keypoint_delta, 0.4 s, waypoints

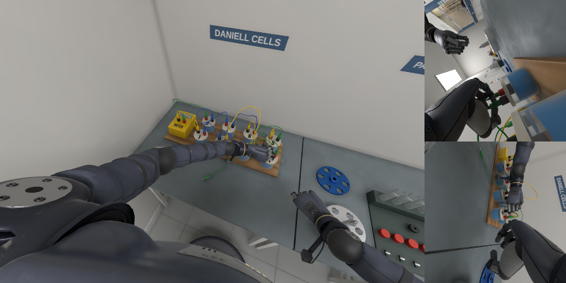R 356 631 176, 50 80 34, -56 0 83, 9, tips 18 30 107, 18 64 108, 6 44 74, -10 40 66, -21 39 60. L 279 638 432, 78 22 59, -60 3 80, 0, tips 16 -36 105, 19 -57 108, 7 -45 62, -10 -43 56, -22 -42 51. Base. Camera 752, 0 80 60, 100 0 0

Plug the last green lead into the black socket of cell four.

R500499502498500503503500496t501501500i500501500m499500499r500500500l500500500 L500500500500500500500500500t504483490i503518488m500500500r501500501l500500500 B500500500
